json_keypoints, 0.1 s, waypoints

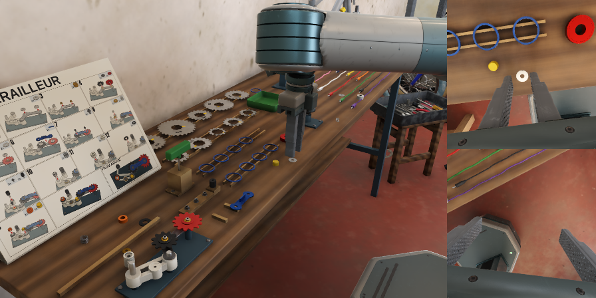R 326 -501 1009, 0 0 -100, -56 -83 0, 128. L 451 266 812, 0 0 -100, 0 -100 0, 29. Base. Camera 55 1179 1323, 50 -74 -46, -83 -56 0
{"right": {"points": [326.0, -501.0, 1128.8, 368.1, -439.7, 1009.0, 284.5, -561.9, 1008.6]}, "left": {"points": [450.3, 265.7, 931.9, 450.6, 241.5, 811.9, 450.4, 290.7, 812.0]}, "base": [0.0, 0.0, 0.000]}

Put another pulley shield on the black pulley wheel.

{"right": {"points": [326.2, -500.9, 1128.7, 368.3, -439.7, 1008.9, 284.7, -561.9, 1008.5]}, "left": {"points": [450.5, 264.5, 932.1, 450.4, 240.1, 812.1, 449.9, 289.3, 812.2]}, "base": [-0.8, -0.1, -0.001]}
